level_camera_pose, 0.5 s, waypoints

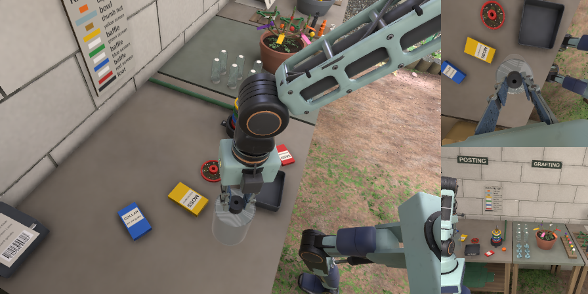R 76 513 261, 0 100 0, 99 0 13, 33. Base. Camera 666, 6 78 63, 100 -8 0
R519628315500600500599500513033 B500500500

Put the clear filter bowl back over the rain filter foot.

R519628315500600500599500513023
